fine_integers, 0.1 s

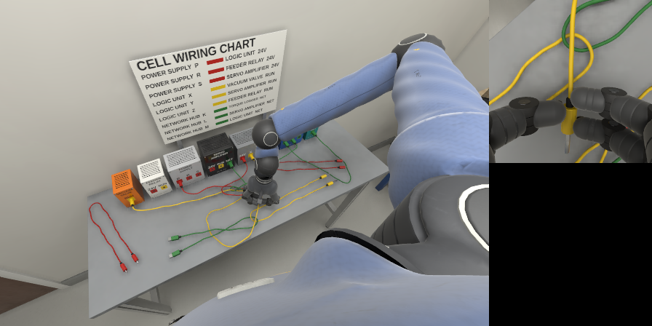R 464 -271 52, 3 3 -100, 65 76 4, 5, tips 0 -16 159, 15 9 161, -15 13 161. Base. Head -26 52. Camera 124 -41 828, 56 -27 -79, -44 -90 0
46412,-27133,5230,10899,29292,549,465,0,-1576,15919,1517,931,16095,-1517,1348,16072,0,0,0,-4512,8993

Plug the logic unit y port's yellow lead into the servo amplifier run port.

47611,-26570,6794,10333,29542,234,0,0,-621,15355,1517,43,15589,-1517,459,15660,2,1,0,-4522,8995
